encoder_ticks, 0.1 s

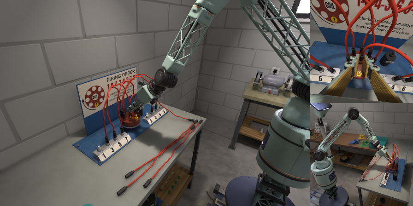R joints -34 44 111 62 -26 -34, 866 400 156, 69 -1 -73, 0 -100 0, 15. Torso joints 143. Base. Camera 249 1042 661, 51 -73 -47, -81 -58 2
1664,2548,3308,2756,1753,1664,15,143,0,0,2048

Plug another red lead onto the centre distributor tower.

1664,2554,3307,2748,1750,1673,0,143,0,0,2048
